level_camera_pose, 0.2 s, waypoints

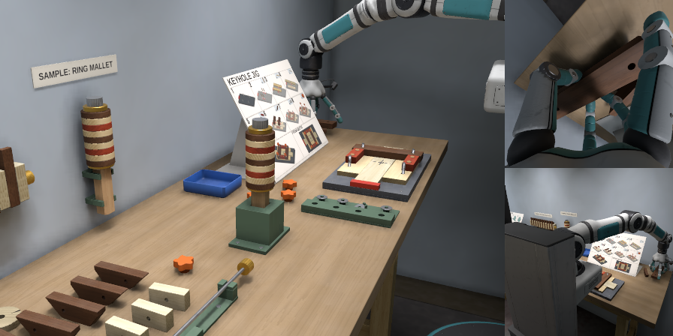R 198 431 1789, 0 100 0, -49 0 -87, 43, tips 0 -30 145, 103 -33 137, 15 25 145, -14 25 145, -102 -34 138. Base. Camera 1309, 0 32 95, 100 1 0
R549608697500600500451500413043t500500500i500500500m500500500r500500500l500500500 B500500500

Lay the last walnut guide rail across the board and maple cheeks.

R552599692500600500441500419028t500528484i494502504m491478489r509477489l504502503
